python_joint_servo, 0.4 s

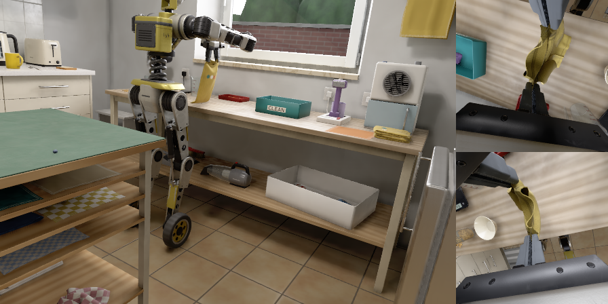R joints 78 25 -69 115 78 -97 90, 386 -23 1068, 15 18 -97, -7 -98 -19, 3. L joints 91 12 -83 75 92 -87 -114, 501 -17 1066, 4 -18 -98, -4 98 -18, 3. Torso joints 476. Base. Camera -1413 -1326 1121, 82 50 -28, 54 -84 8
right.servo_j([1.364, 0.443, -1.208, 2.011, 1.370, -1.702, 1.577])
right.gripper.move(0.003)
left.servo_j([1.590, 0.215, -1.456, 1.315, 1.605, -1.512, -1.992])
left.gripper.move(0.003)
torso.move(0.476)
base.move(0.000, 0.000, 0.000)

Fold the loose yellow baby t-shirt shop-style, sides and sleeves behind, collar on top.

right.servo_j([1.373, 0.451, -1.146, 2.020, 1.409, -1.671, 1.550])
right.gripper.move(0.001)
left.servo_j([1.593, 0.292, -1.394, 1.370, 1.644, -1.503, -2.025])
left.gripper.move(0.000)
